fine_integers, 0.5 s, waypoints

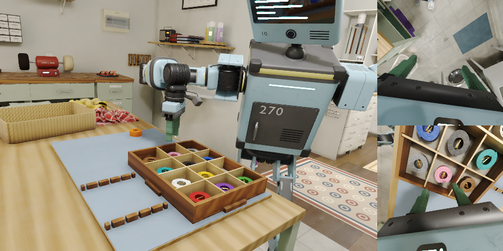R 382 -410 988, 1 0 -100, 99 -10 1, 58. L 418 345 1223, 0 0 -100, 0 100 0, 110. Base. Camera 1200 -236 1278, -95 -14 -29, -17 98 8
38167,-41038,98804,23264,21046,44,5763,41817,34464,122277,-24,31408,-3,11000,0,0,0

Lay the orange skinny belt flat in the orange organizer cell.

27861,-51535,98651,23285,21065,-7,5763,41815,34492,122278,-25,31406,8,11000,1,10,-1
